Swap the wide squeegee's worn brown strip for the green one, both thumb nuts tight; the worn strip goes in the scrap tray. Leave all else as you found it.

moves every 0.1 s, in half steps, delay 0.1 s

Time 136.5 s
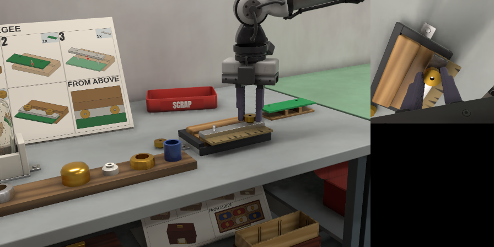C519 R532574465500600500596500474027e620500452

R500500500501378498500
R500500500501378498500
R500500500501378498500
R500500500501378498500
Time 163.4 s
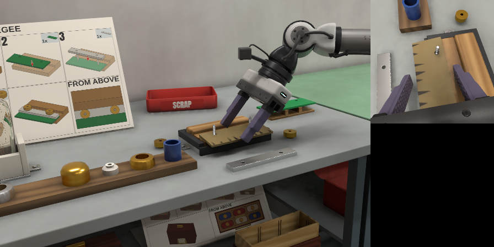C519 R522577455439577480455487589068e644533440

hold
hold
hold
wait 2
R500490500495500497500
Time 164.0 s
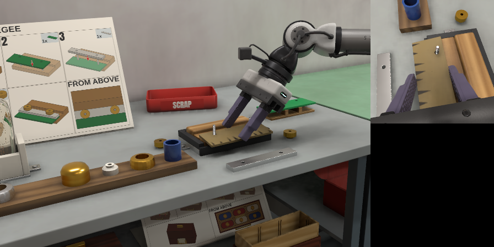C519 R522577455439577480455487589054e644533440

R500480500488500493500
R500472500486500492500
R500468500488500493500
R500466500490500497500
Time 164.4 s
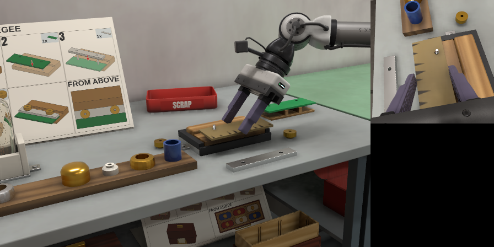C519 R522573455443578474455497589054e641530443

R499460502492500498500
R496446507
R491436518500504500500
R475448550500512500500
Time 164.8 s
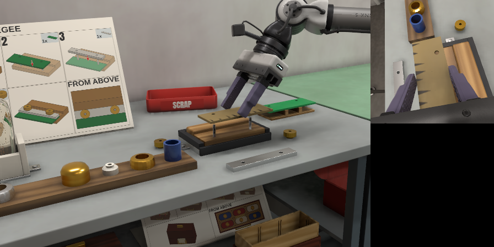C519 R521564456444578471455500589054e640527444

R460472583500518500500
R449492605500522500500
R449498609502524501500
R449500609502524501500
